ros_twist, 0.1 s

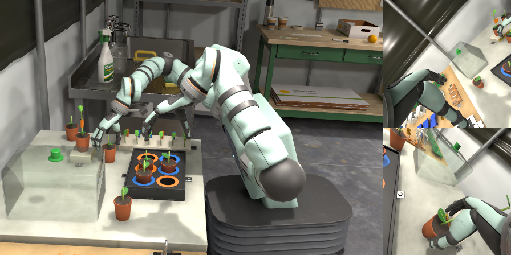R 571 -85 62, 0 0 -100, 84 55 0, 63, tips 13 1 105, 18 77 106, 3 77 105. L 410 304 277, 0 0 -100, -100 0 0, 81, tips 13 10 103, 18 -89 104, 3 -90 105. Base. Camera 496 1231 704, -14 -91 -40, -99 12 7

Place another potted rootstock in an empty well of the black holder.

right_twist: {linear: {x: 0.002, y: 0.003, z: -0.043}, angular: {x: 0.00, y: 0.00, z: 0.00}}
right_gripper: {position: 0.063}
right_thumb: {thumb_x: 0.000, thumb_y: 0.000, thumb_z: 0.000}
right_index: {index_x: 0.000, index_y: 0.000, index_z: 0.000}
right_middle: {middle_x: 0.000, middle_y: 0.000, middle_z: 0.000}
left_twist: {linear: {x: 0.000, y: 0.000, z: 0.000}, angular: {x: 0.00, y: 0.00, z: 0.00}}
left_gripper: {position: 0.081}
left_thumb: {thumb_x: 0.000, thumb_y: 0.000, thumb_z: 0.000}
left_index: {index_x: 0.000, index_y: 0.000, index_z: 0.000}
left_middle: {middle_x: 0.000, middle_y: 0.000, middle_z: 0.000}
cmd_vel: {linear: {x: 0.000, y: 0.000}, angular: {z: 0.00}}
